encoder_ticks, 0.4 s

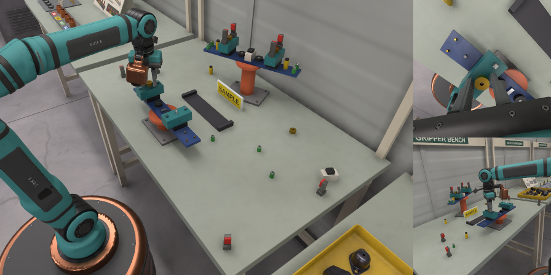R joints -25 -15 109 0 86 143, 462 189 154, 0 0 -100, 88 -47 0, 32. Base. Camera 221 -806 787, 32 67 -67, 90 -44 0
1761,1880,3291,2048,3021,3675,32,0,0,2048

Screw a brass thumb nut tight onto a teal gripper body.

1760,1881,3291,2047,3023,2950,32,0,0,2048
